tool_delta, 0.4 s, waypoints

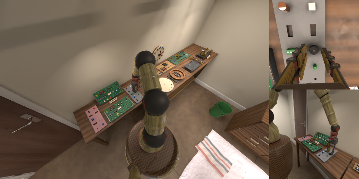R 15 911 653, 0 100 0, 78 0 62, 38. Base. Camera 959, 0 81 59, 100 0 0

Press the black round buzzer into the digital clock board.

R501499510500500500500 B500500500
